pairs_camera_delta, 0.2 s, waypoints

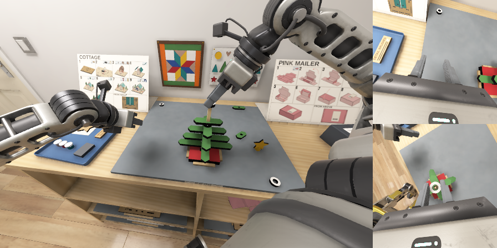R 68 -67 346, -47 55 70, 38 -59 72, 27. L -197 -9 459, 13 10 99, 98 12 -14, 44. Base. Head -31 39. Camera 403, 0 -77 -63

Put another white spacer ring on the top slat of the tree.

R: position x=+0 y=+1 z=+1 grip=-25 | base forward=+0 left=+0 turn_left=+0.0
